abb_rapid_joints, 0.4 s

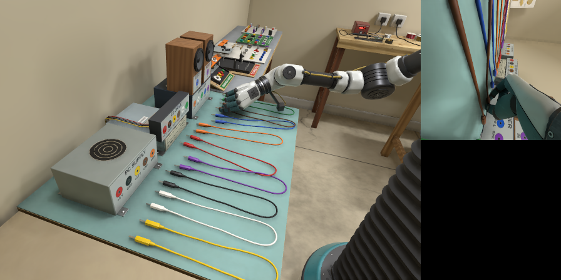R joints 15 36 80 67 -34 -100, 599 -460 10, 74 -39 -55, 51 86 8, 0, tips 13 37 124, 16 58 126, 6 44 68, -10 40 60, -21 41 54. Torso joints 338. Base. Camera 776 351 464, -13 -80 -59, -99 12 6
MoveAbsJ [15.3,36.2,80.4,67.4,-33.7,-99.9], vmax, fine, tool0;
g_MoveTo 0.0;
Set_thumb [12.9,37.3,124.2];
Set_index [15.7,57.8,125.9];
Set_middle [6.5,44.1,67.9];
Set_ring [-9.8,40.3,60.0];
Set_little [-21.2,40.6,54.2];
Set_torso [338.3];
Set_base [0.0,0.0,0.0];

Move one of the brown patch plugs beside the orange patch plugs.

MoveAbsJ [14.8,37.0,83.8,64.0,-35.1,-95.1], vmax, fine, tool0;
g_MoveTo 0.5;
Set_thumb [16.0,51.8,119.3];
Set_index [18.8,41.4,120.1];
Set_middle [6.5,44.2,63.4];
Set_ring [-9.7,41.7,56.5];
Set_little [-21.2,41.1,52.0];
Set_base [0.1,0.2,0.0];
